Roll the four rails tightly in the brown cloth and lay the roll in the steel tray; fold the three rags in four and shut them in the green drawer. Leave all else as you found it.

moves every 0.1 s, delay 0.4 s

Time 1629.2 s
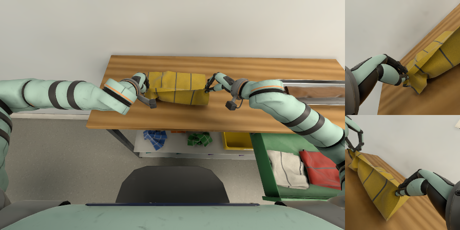C561 R532602330458589519472467590000t514534606i518541605m507541606e616586258 L473602331508596525496525403000t514462603i519454605m504455604e394561290 E500555

R501505523493500498500 L501504523491500500500
R501506523493500498500 L501505522491501500500
R501508521495501498500 L501508520492501500500
R500510519495501498500 L500511518492500500500
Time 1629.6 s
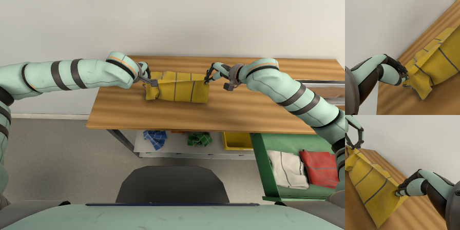C561 R533602342461592509472479594000t514534606i518541605m507541606e612580270 L474602342507599508494508400000t514462603i519454605m504455604e398557294 E500555

R500511518495501498500 L500511517493500500500
R501512517496500498500 L501511517494500500500
R501512516497500499500 L501512515496500500500
R500512514 L500512513498500500500
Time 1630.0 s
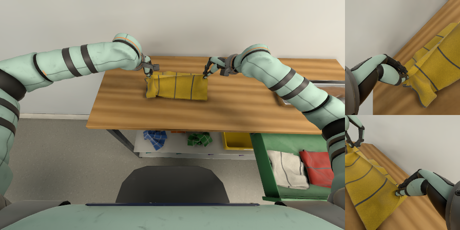C561 R533605351463593501472488595000t514534606i518541605m507541606e608578276 L474605350507600495494496400000t514462603i519454605m504455604e402557297 E500555

R500512512500501499500 L500512512499500500500
R501511511500501499500 L501511510499500500500
R500506506 L500507505
hold
